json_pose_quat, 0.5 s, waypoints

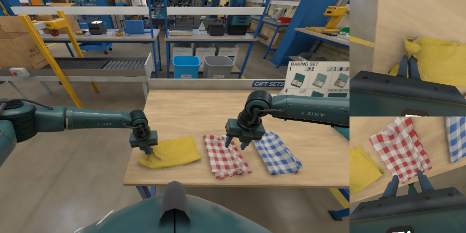R 413 -239 121, 1 0 -100, -18 -98 -1, 50. L 451 126 15, 0 -4 -100, 9 -99 4, 6. Base. Head 0 43. Camera 112 0 556, 73 0 -68, 0 -100 0
{"right": {"position": [0.413, -0.239, 0.121], "rotation": [0.002, -0.996, 0.088, -0.005], "gripper": 0.050}, "left": {"position": [0.451, 0.126, 0.015], "rotation": [0.021, 0.999, 0.046, -0.002], "gripper": 0.006}, "base": [0.000, 0.000, 0.000], "head": [0.001, 0.749]}

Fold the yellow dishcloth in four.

{"right": {"position": [0.414, -0.238, 0.120], "rotation": [0.002, -0.996, 0.089, -0.003]}, "left": {"position": [0.449, 0.126, 0.027], "rotation": [0.022, 0.999, 0.047, -0.002], "gripper": 0.007}, "head": [0.002, 0.749]}
